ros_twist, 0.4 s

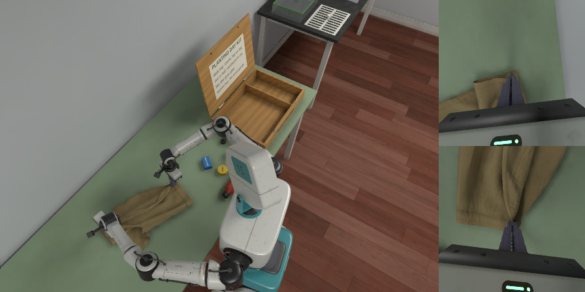R 531 -171 35, 0 0 -100, 90 -43 0, 3. L 735 195 41, 45 -4 -89, 85 -29 45, 3. Base. Camera -30 551 1621, 22 -54 -81, -92 -38 0

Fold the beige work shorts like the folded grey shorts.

right_twist: {linear: {x: 0.014, y: -0.002, z: -0.017}, angular: {x: 0.00, y: -0.01, z: -0.02}}
right_gripper: {position: 0.003}
left_twist: {linear: {x: 0.027, y: -0.004, z: -0.030}, angular: {x: 0.00, y: 0.00, z: 0.00}}
left_gripper: {position: 0.000}
cmd_vel: {linear: {x: 0.000, y: 0.000}, angular: {z: 0.000}}
